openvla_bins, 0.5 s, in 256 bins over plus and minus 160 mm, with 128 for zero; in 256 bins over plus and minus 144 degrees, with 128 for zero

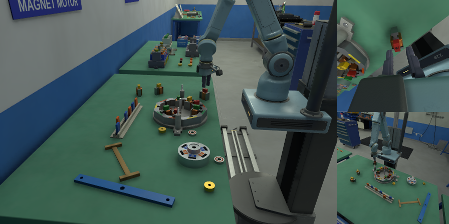R 180 -136 1264, 0 90 43, 67 -32 67, 26. Base. Camera 498, 1 -90 -43

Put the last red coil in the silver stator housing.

128 142 135 128 128 128 94 128 128 128
